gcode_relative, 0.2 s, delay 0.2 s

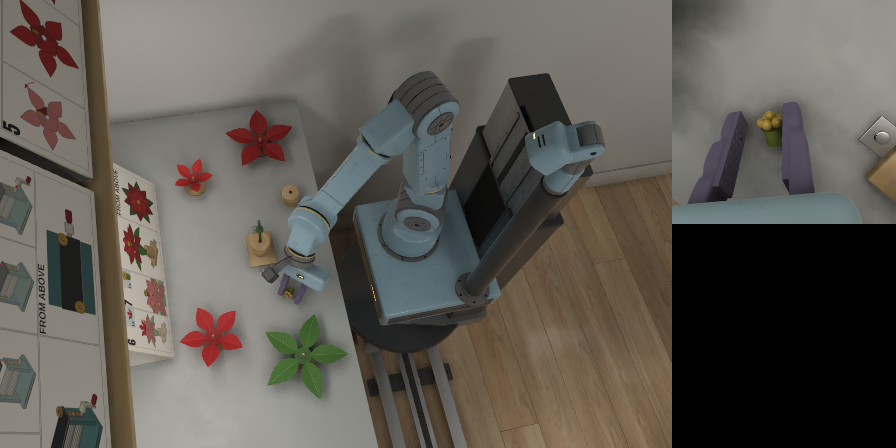R 426 163 16, 38 43 -82, 75 -66 0, 30. Camera 517 626 1337, -16 -41 -90, -97 22 8

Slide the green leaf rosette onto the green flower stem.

G91 G1 X-0.2 Y7.4 Z22.0 A0.9 B-0.3 C1.8 S29.7
